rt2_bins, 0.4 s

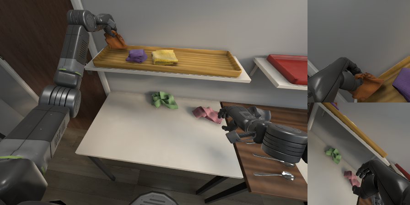R 411 -232 280, 33 6 -94, 93 16 34, 30, tips 15 24 124, 21 69 125, 4 69 125, -13 70 121, -27 71 110. L 758 323 487, 57 -3 -82, -82 4 -57, 6, tips 14 -38 124, 21 -59 126, 3 -58 127, -13 -51 122, -28 -52 109. Base. Head 8 46. Camera 72 11 708, 69 10 -72, 14 -99 0

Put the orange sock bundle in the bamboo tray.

0 128 128 128 128 128 128 173 128 128 128 128 128 128 128 128 128 128 128 128 128 128 128 131 132 114 128 129 109 255 128 128 128 128 128 128 128 128 128 128 128 128 128 128 128 128 128 128 128 128
